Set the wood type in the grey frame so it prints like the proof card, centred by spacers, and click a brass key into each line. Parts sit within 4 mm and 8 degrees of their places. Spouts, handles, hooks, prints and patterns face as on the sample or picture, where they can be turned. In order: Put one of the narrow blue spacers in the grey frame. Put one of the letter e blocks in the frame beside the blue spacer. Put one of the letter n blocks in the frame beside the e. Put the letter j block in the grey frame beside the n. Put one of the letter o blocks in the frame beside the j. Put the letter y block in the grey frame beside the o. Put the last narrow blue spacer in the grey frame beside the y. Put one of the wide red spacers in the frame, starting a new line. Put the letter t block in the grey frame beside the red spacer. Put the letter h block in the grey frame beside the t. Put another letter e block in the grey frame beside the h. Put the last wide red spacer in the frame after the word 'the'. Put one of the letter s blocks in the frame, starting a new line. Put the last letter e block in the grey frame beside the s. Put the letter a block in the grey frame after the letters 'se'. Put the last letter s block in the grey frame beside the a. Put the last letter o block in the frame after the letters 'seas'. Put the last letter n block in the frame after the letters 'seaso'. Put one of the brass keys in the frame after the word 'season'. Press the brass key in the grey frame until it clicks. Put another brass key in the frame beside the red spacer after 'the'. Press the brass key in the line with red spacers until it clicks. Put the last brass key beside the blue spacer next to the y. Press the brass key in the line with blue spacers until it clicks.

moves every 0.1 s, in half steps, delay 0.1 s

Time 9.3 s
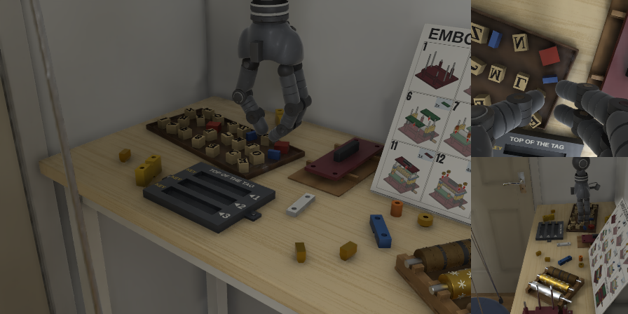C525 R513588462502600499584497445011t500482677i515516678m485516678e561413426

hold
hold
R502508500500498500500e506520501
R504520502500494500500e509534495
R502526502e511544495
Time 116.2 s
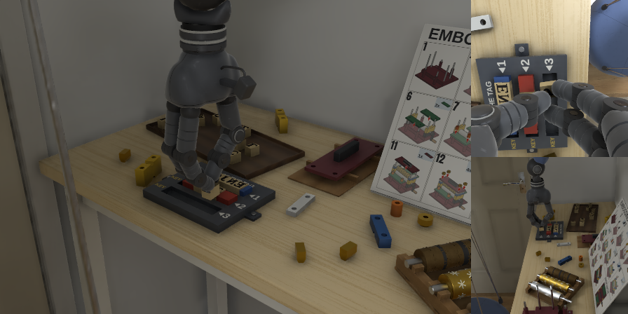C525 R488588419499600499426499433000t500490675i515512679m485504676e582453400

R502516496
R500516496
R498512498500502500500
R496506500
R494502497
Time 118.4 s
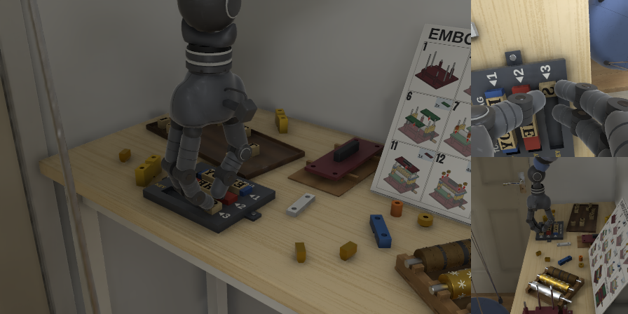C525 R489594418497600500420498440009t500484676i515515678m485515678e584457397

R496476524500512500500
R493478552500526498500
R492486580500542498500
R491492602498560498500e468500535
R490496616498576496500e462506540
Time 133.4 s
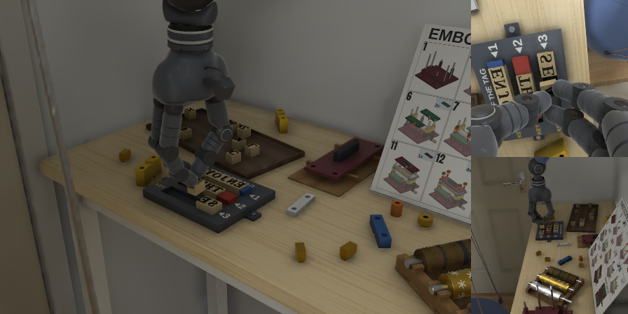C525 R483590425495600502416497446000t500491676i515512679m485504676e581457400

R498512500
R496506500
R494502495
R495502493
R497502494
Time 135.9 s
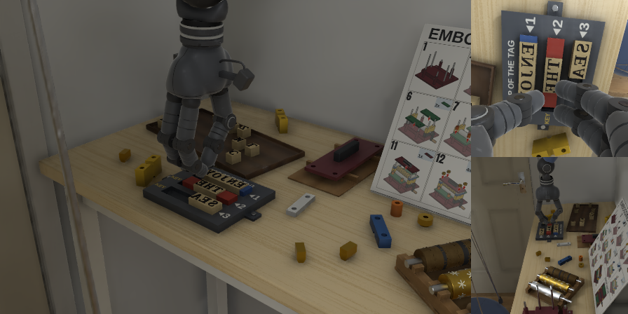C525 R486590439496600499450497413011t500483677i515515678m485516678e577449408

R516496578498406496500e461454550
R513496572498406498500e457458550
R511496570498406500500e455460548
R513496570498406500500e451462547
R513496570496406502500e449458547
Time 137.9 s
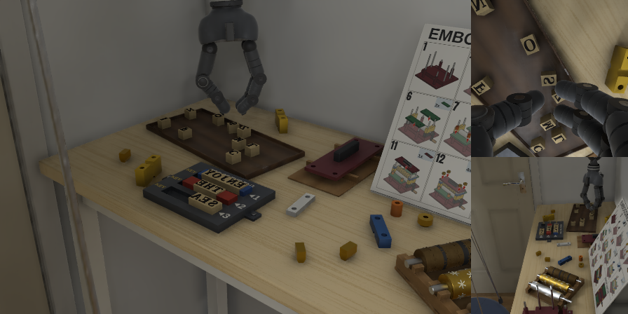C525 R497589494505599487600496509011t500483677i515515678m485516678e539431437

R498518502e501544494
R498518502500502498500e496542496
R498516500500502498500
R498512498
R498508498
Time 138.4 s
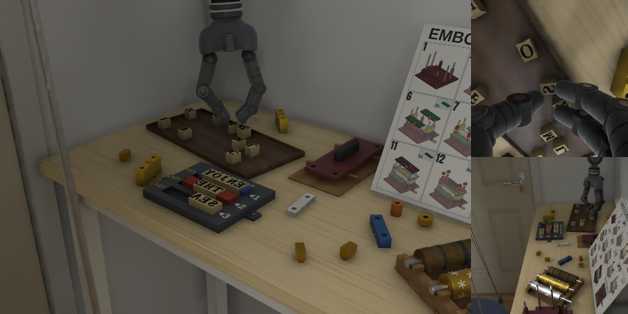C525 R498594494505599486600496507011t500483677i515515678m485516678e539439436

R498504498t500504500i500496500m500497500
Rt500505500m500496500
Rt500505500i500496500
Rt500505500i500495500m500496500
Rt500505500m500496500
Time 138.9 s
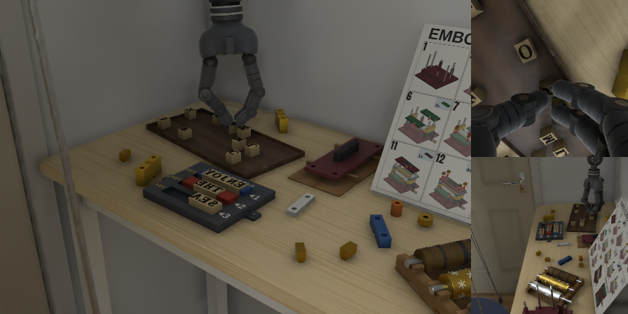C525 R498595494505599486600495507002t500488677i515512678m485512678e539439436

Ri500495500m500496500
Rt500500499i500499500m500496501
R498500498t500505497i500496498m500499499
Rt500509496i500493497m500497498
Rt500512495i500491496m500495497
hold
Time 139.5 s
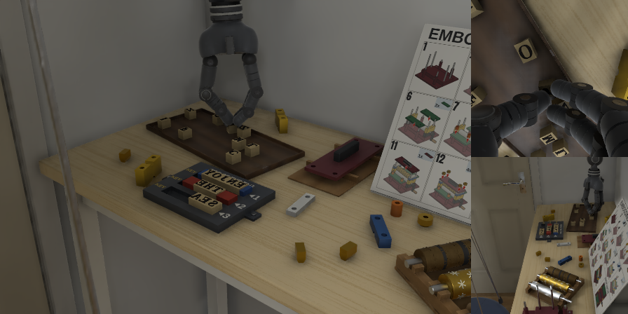C525 R497595494505599486600495507000t500489677i515511679m485507676e539439436

R498496498
R498490498
R498472500
R497454494500504500500
R489452467504526498500
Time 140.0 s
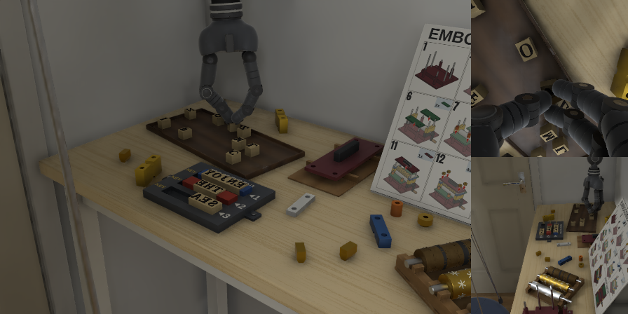C525 R497593494505599486600495507000t500491676i515512679m485505676e540438436

R483464434506552497500
R478480417508572497500
R476492417508584497500
R476498419508588499500
R478498425508590501500e562540448
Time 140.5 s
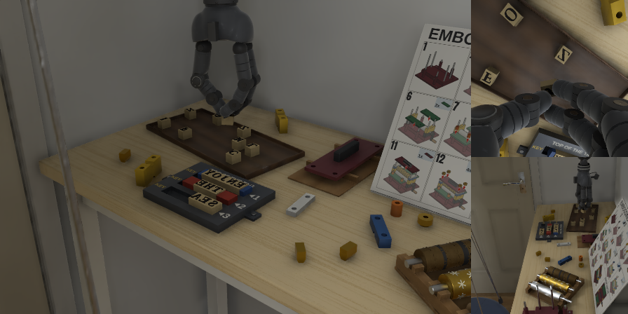C525 R494585479502600491591494459000t500491676i515513679m485505676e557437427

R478498425506592501500
R477498427504592502500
R479498427504592504500
R481498428504592504500e548542443
R482498426503594506500e544542442
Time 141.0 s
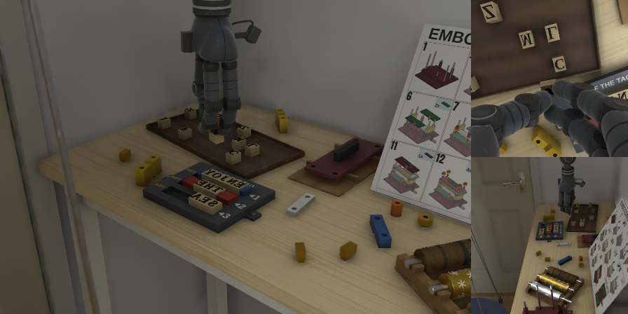C525 R488585458496600499522500402000t500491676i515513679m485505676e575450410

R478498423503596508500e542544440
R476500417501596510500e541548436
R475498413499594510500e539548434
R476500417499582510500e533544439
R480504425499566510500e524536448
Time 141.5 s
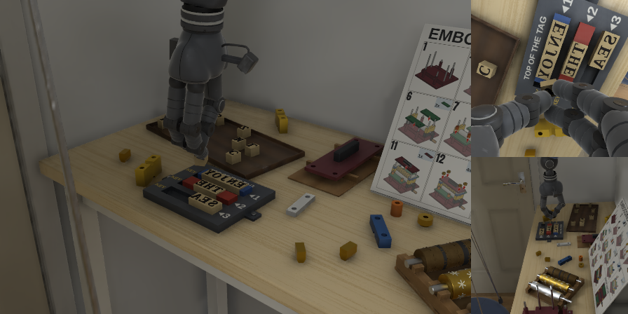C525 R482586437491599507440501420000t500491676i515513679m485505676e584462394

R483508448499542506500
R489510471500522504500
R493506489500508502500
hold
R498498498498500500500
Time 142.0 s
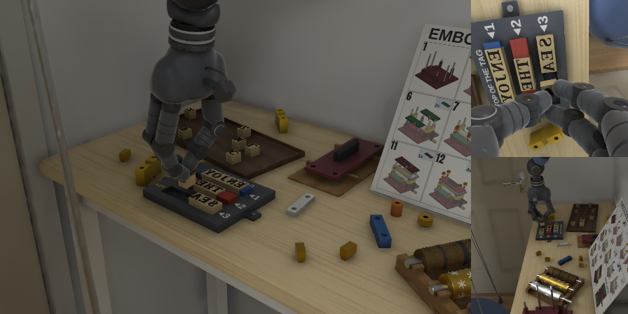C525 R479588427490599510421498439000t500491676i515513679m485505676e586467389

hold
R498498500500500500500
hold
R500504500496506500500
R500512500490512499500
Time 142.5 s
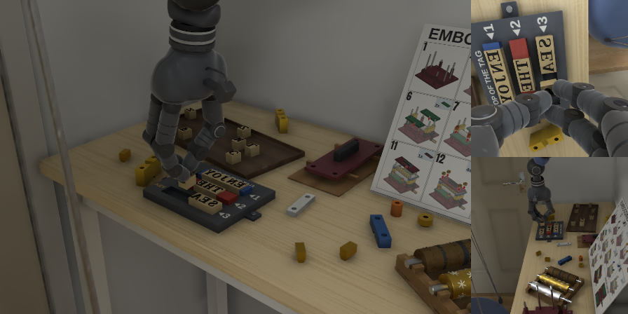C525 R480588427489599509420497440000t500491676i515513679m485505676e586467389

R500518502492510499500
R498516500
R500512498
R498506496
R496504496
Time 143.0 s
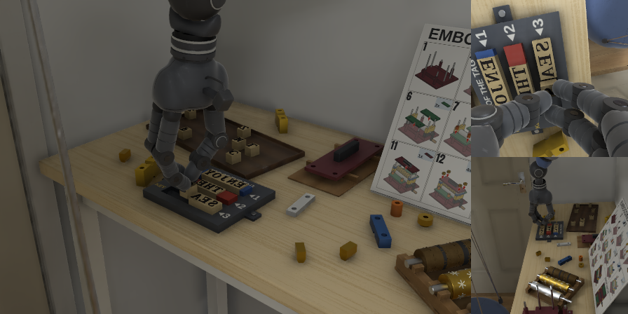C525 R480592427490599505417495444000t500491676i515513679m485505676e584469390

R494502495
R496502498
R500504498
R500506496
R500506496
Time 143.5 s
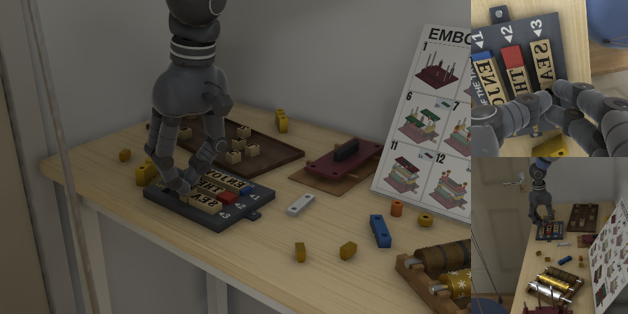C525 R480594427490599505417495444000t500491676i515513679m485505676e584470389

hold
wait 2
Rt500509496m500499499
Rt500504498i500493497m500503501
Rt500496500i500499498m500507502
Rt500493500i500502499m500509502
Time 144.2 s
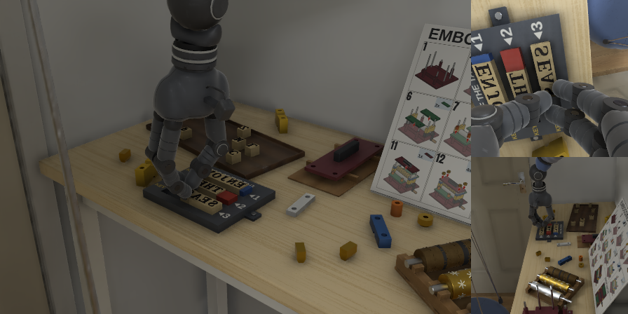C525 R480595426490599505417495444000t500490676i515512679m485507677e584470389

Rt500493500
hold
R498494500t500497500i500503500m500503500
R498488500i500502500
R499482506
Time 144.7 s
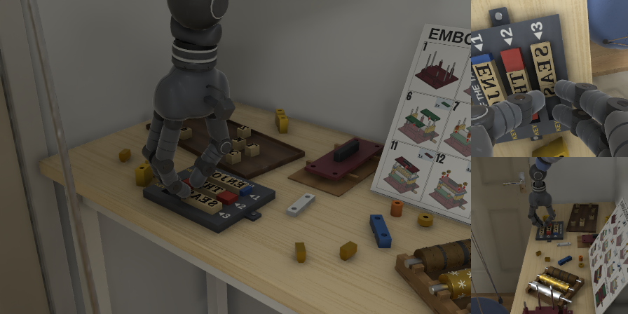C525 R480594426490599505417495444010t500483676i515515678m485515678e584470389

R500476522500494498500
R501476546500482496500
R504484579501466494500e477468548
R505492603501454494500e465464561
R506496617501442494500e455462570
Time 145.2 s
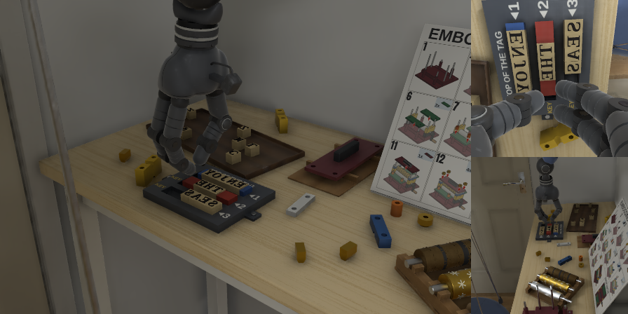C525 R481590439492600504428497431011t500482676i515516678m485516678e582465395

R505496623501432492500
R507494625503424492500
R507494625503422492500
R507496623501424492500e426460575
R507496623501428494500e418460576
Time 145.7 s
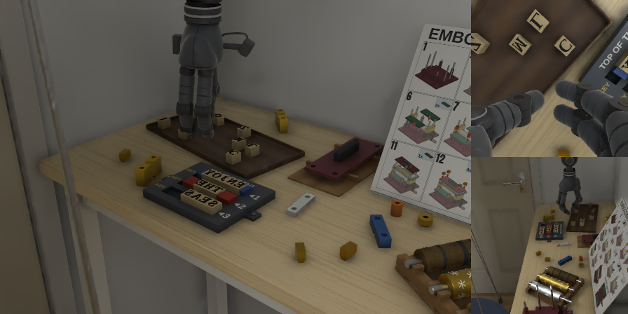C525 R484590475497600499492499400011t500482676i515516678m485516678e563453419

R507496621501434494500
R507496609501446494500
R503496589500460496500
R503496565500474498500
R502496538502486498500
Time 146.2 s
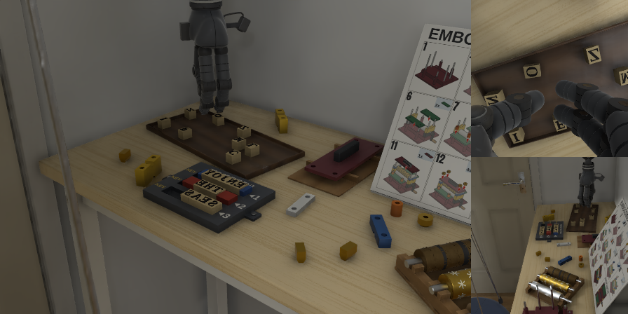C525 R486589502500600497535497406011t500482676i515516678m485516678e544447432

R500498518502494498500
R499498506
hold
hold
R502506500
R506514503
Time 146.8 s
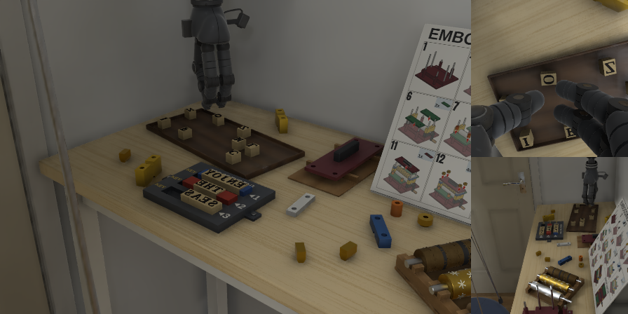C525 R487589505501600498538497407011t500482676i515516678m485516678e542447434

R506518503
R504518502
R500516500
R498512500
R496506498
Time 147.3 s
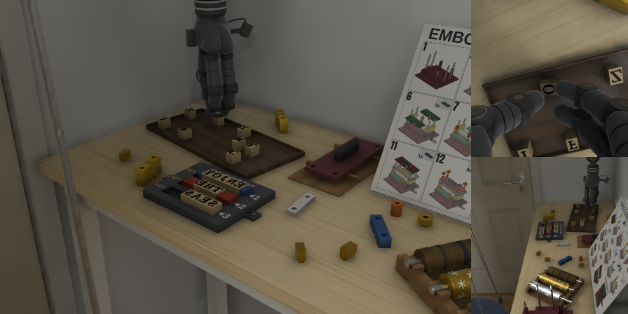C525 R488595506501600498538497407011t500482676i515516678m485516678e540450433

R496504498t500503501i500495500m500497501
Rt500504501m500496501
Rt500505500i500495500m500495500
Rt500506500i500500499m500494500
Rt500506499m500494499
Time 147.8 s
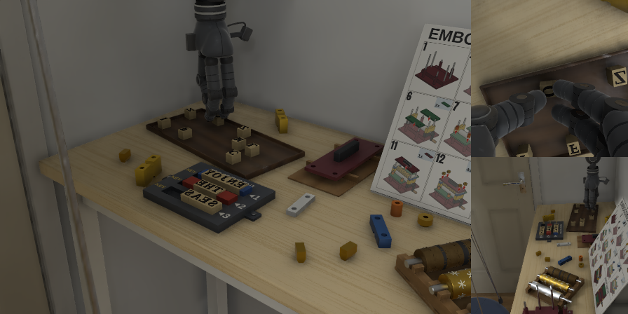C525 R488596506501600498538497407003t500486677i515512679m485512678e540451433

R498498498498500500500t500503499i500497499m500498499
Rt500504497i500492498m500497498
Rt500507496i500490497m500495497
Rt500508496i500490497
R498496500m500496498
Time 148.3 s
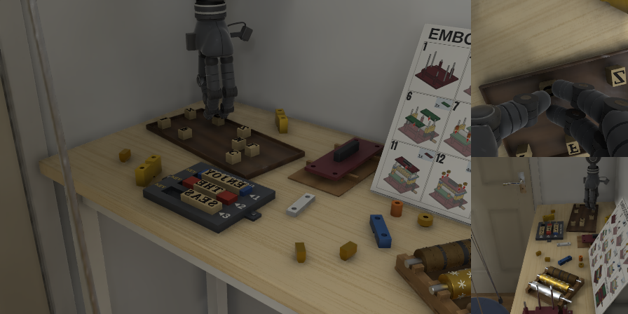C525 R488596506501600497538497407000t500490676i515512678m485505676e540451434

R498490500i500490496
R498470500
R497454494500502500500
R495452473502510500500
R492464445500520498500
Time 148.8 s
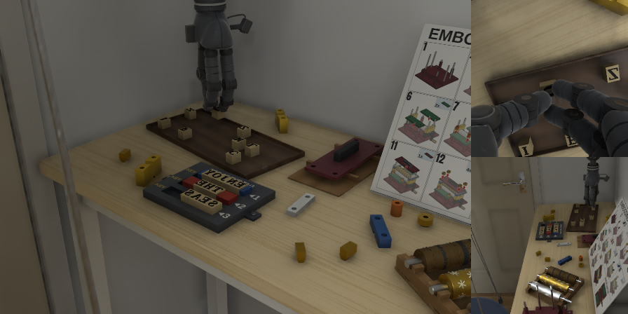C525 R488590505501600497537497407000t500490676i515512679m485504675e542447433

R487478414500534498500
R481490393500548500500e558516462
R480498383500558500500
R478498383500564500500
R478498381500568500500
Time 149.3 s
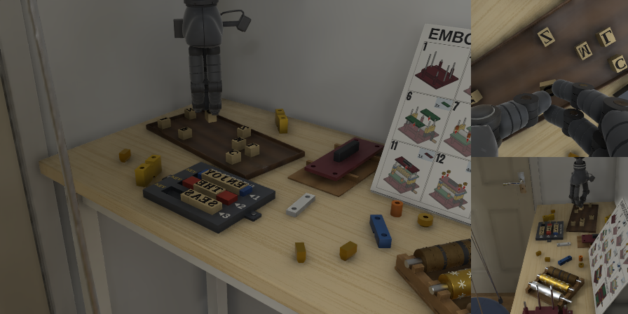C525 R484585480501600499497499400000t500490676i515512679m485504675e560450422

R478498381500568502500
R478498383500568502500e541534454
R480500383498566500500
R482500387498560500500
R481500393498552502500
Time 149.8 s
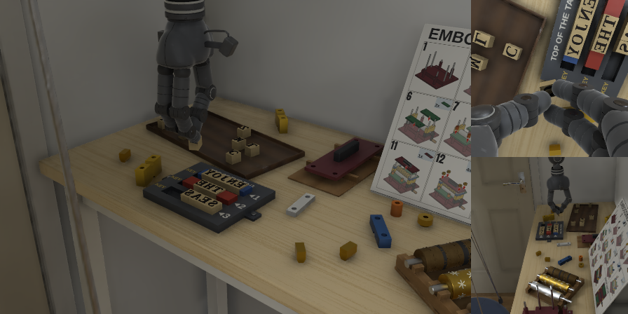C525 R479586449500600500440500420000t500490676i515512679m485504675e571460410

R483502410498538502500
R487506432500526500500e512520479
R490510457500516500500
R494510479498508500500
R497506492
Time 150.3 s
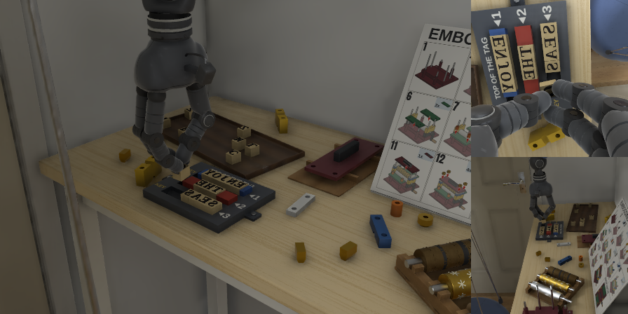C525 R476587431499600500421500439000t500490676i515512679m485504675e574465404

hold
hold
R500506498500510504500
R502514498501518508500
R502516498501514506500
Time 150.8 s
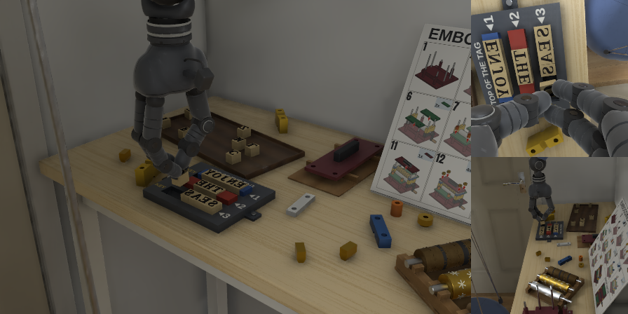C525 R476589430498600500419498442000t500490676i515512679m485504675e574466403

R502514500
R498510500
R496508498
R494504495
R494502495
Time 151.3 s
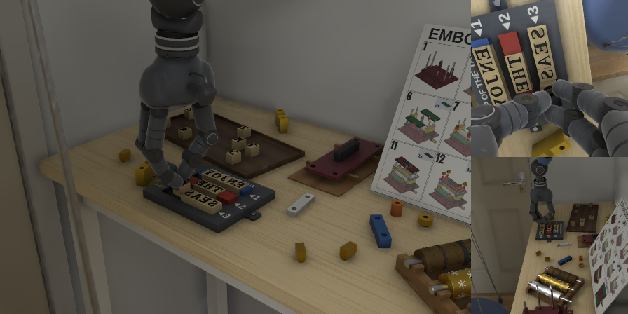C525 R477593430496600500416496447000t500490676i515512679m485504675e576469400

R496502496
R500502496
R502504496
R500506498
hold
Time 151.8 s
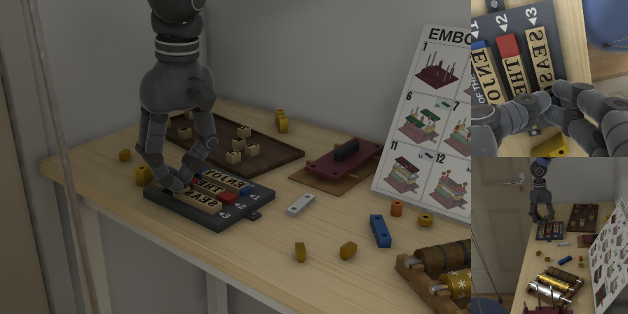C525 R477594429496600500416496447000t500490676i515512679m485504675e576470399

hold
hold
Rt500507497i500491496m500499500
Rt500502499i500496498m500504501
Rt500496500i500501499m500508502
Rt500494501i500502499m500509502
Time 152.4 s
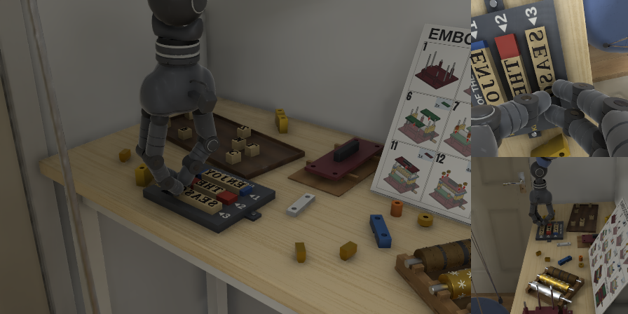C525 R477595429496600500416496447000t500489676i515512678m485508676e576470399

Rt500493501i500503500
Rt500497501m500504501
R498494500t500498500i500502500m500503500
R498486500t500499500m500502500
R497478508500504500500
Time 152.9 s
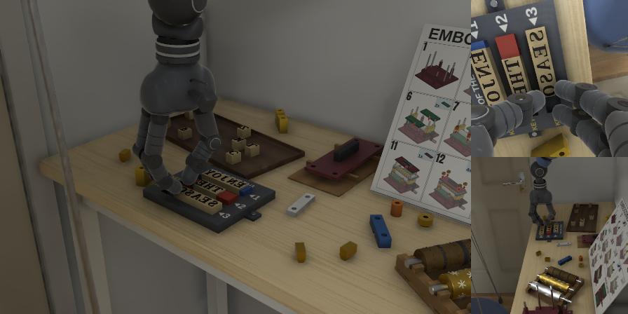C525 R477594429496600500416496447009t500483676i515515678m485515678e577470399

R498476522500510500500
R499480550500524500500e494484515
R500486578498538500500
R501490603498552502500
R502494617498566502500
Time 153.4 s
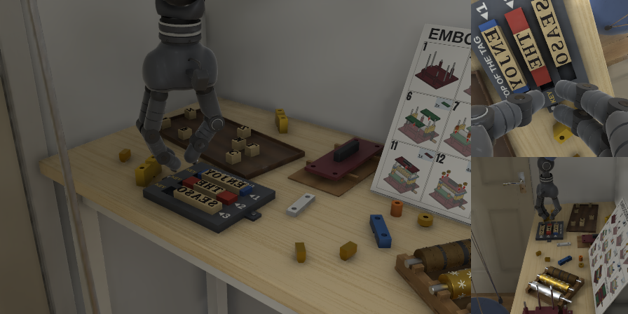C525 R477590445495600501404495471010t500483676i515515678m485516678e573467404

R501498621496576502500
R499498621496582504500e461512528
R500498619496586504500e459512528
R501496621496588502500
R501498621496586502500
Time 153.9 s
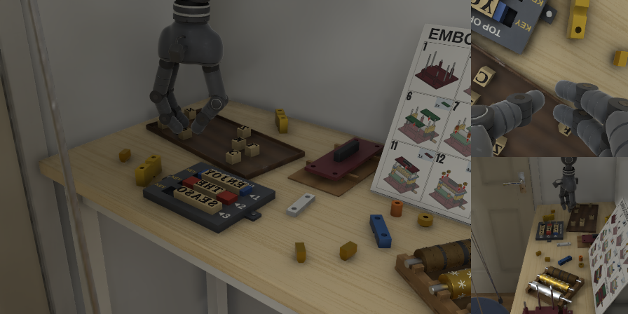C525 R478590475493600500408493538010t500483676i515515678m485516678e565470410

R499498621498584504500
R502498619498578502500
R502496615498568502500
R500496600498554502500e433498543
R499498582498538500500
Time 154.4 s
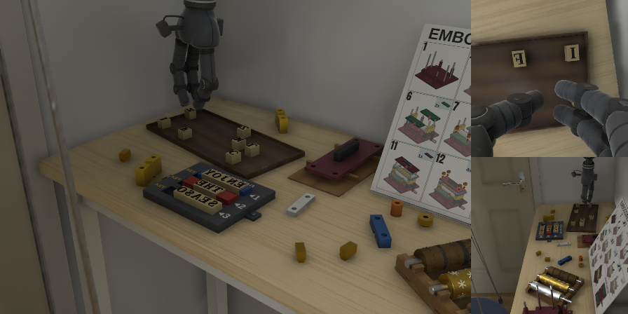C525 R479589506490600501454495589010t500483676i515515678m485516678e548474420

R500496558500524498500
R498496536502514498500
R500496516
hold
R498498500502500500500
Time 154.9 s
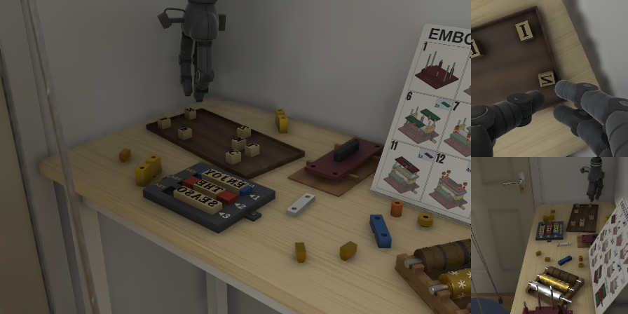C525 R479589518491600502469496595010t500483676i515515678m485516678e538473426

R496498500
hold
R494502497
R491510493
R489516491500498500500
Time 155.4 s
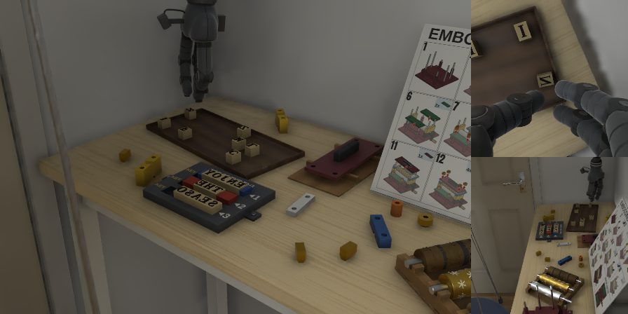C525 R478590518490600502469495595010t500483676i515515678m485516678e538473426

R489516491
R493516493
R494514497
R496512498
R498508498
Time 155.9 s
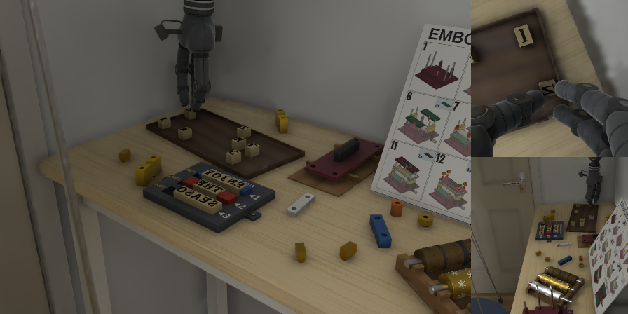C525 R477595517490600502469495595010t500483676i515515678m485516678e536476426

Rt500505500i500496500m500496500
R498498500
Rt500505500i500496500m500495500
Rt500499500i500501500m500495500
Rt500499500i500500499m500495500
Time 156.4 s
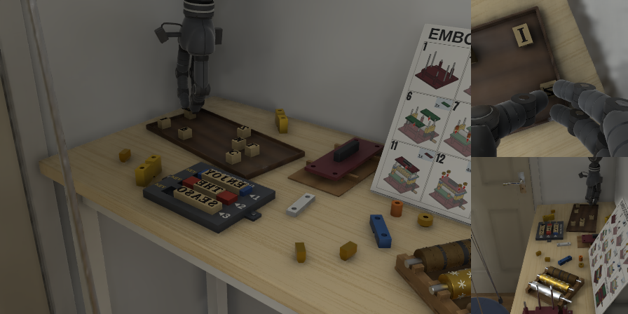C525 R477596517490600502469495595002t500487677i515513678m485510678e536476425

Rt500503499i500497499m500499499
Rt500507497i500494498m500498498
Rt500511496i500491497m500496497
R498496498m500495498
R498492498t500508497
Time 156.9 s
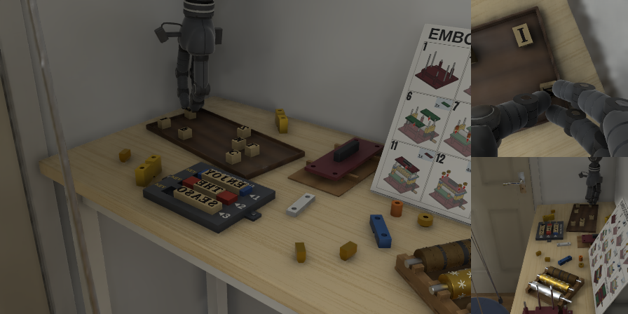C525 R477596517490600502469495595000t500491675i515513678m485506676e536476425

R498480498
R498460500
R497452486
R496456459
R496470427e553498471
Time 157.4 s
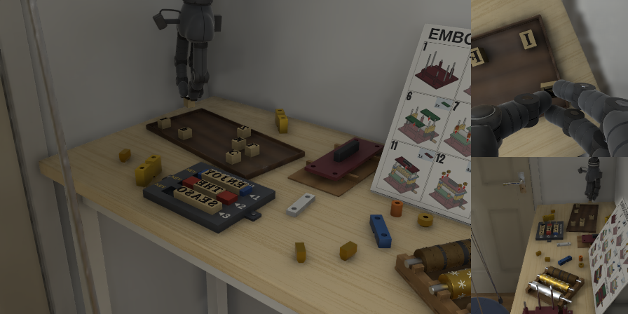C525 R477588514490600502469495595000t500491675i515513678m485505676e539474425

R492482401e568486467
R492494385e570488461
R493498379e565502455
R493498379498494500500
R490498380498484500500e552496461
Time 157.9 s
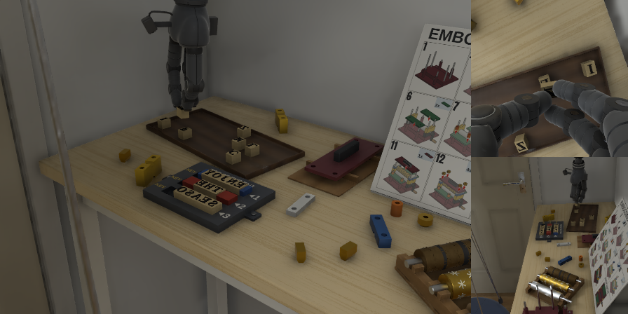C525 R475585484491600503467494594000t500491675i515513678m485505676e560473412

R490500386498460498500e542468482
R493500399501428494500e526460499
R493498413501406492500e514466505
R492500423499398494500e505472511
R493498429499396494500e501472514
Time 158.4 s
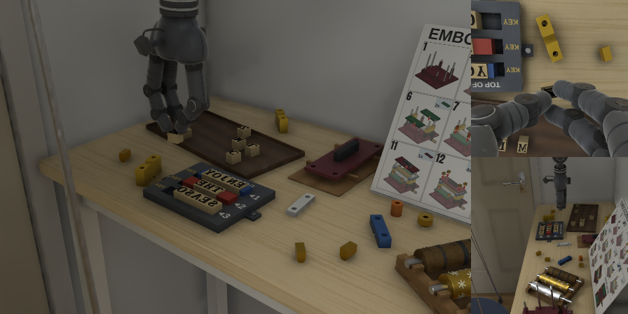C525 R474585458495600500417496555000t500491675i515513678m485505676e567465410

R495498431496396496500e496474516
R495498433496400496500e494474515
R493500431494402495500
R493502433494414497500
R494506439494430499500
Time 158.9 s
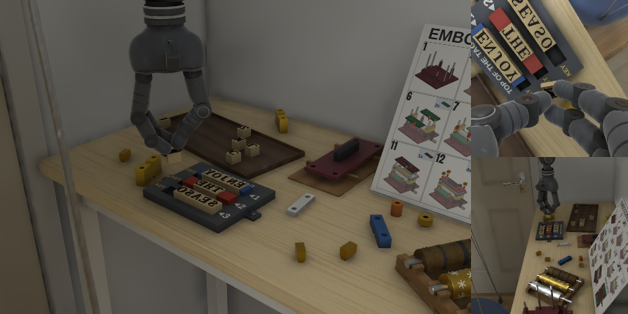C525 R473586440501600495405499469000t500491675i515513678m485505676e566459414

R497508453496450500500
R497510472498472500500
R497508488498488500500
hold
R496498498
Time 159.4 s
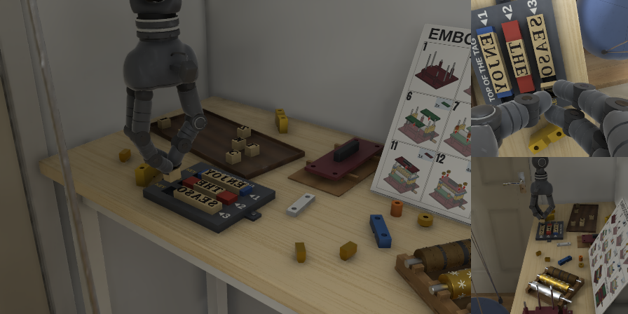C525 R473588434503600493416498446000t500491675i515513678m485505676e565460414

hold
hold
R500506498500494498500
R500516498500490498500
R500518498
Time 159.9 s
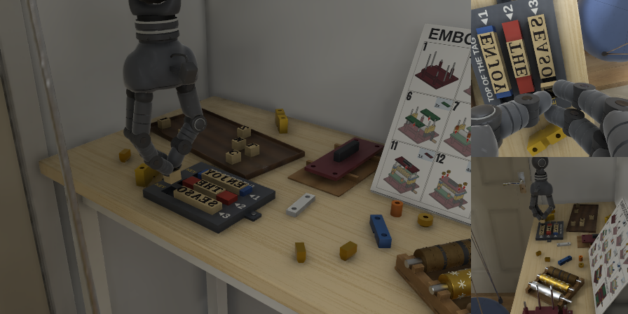C525 R473590433504600493418499443000t500491675i515513678m485505676e564461415

R500514498
R498510498
R496508498
R494504497
R494500495
